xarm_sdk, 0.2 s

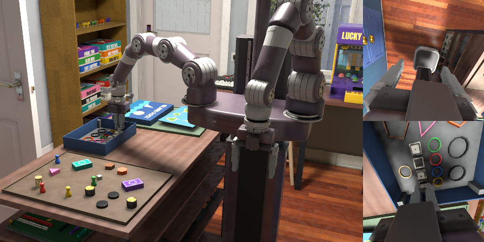R -132 -657 39, 0 0 -100, 2 -100 0, 15. L 399 104 214, 0 0 -100, 0 -100 0, 94. Base. Camera 1451 322 738, -87 -36 -34, -39 92 2
right.set_servo_cartesian([-132.0, -657.2, 39.2, -179.7, 0.1, 1.4])
right.set_gripper_position(134)
left.set_servo_cartesian([399.2, 104.1, 213.7, -179.9, 0.1, 0.0])
left.set_gripper_position(850)
base.move(0.0, 0.0, 0.0)

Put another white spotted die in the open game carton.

right.set_servo_cartesian([-132.2, -657.1, 30.1, -179.9, 0.2, 1.4])
right.set_gripper_position(0)
left.set_servo_cartesian([399.3, 104.5, 213.6, -180.0, 0.1, 0.0])
